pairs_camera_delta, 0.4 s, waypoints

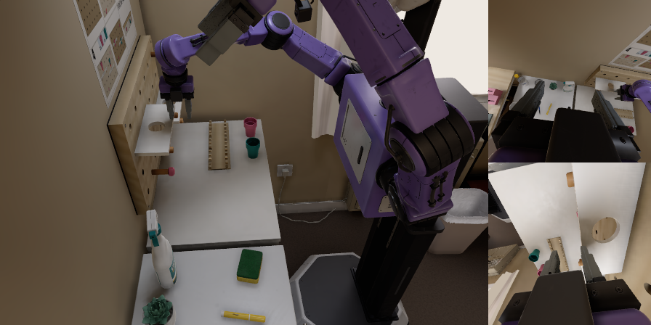R -196 -151 1115, -3 68 73, -100 3 -7, 43. L -57 -196 578, -69 56 45, -6 -67 74, 94. Base. Camera 1723, -2 -74 -67

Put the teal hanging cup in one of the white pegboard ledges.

R: position x=+110 y=-11 z=+117 rotation rx=+15.6 ry=-3.2 rz=-2.5 grip=+36 | L: position x=+0 y=-1 z=+0 | base forward=+0 left=+0 turn_left=+0.0
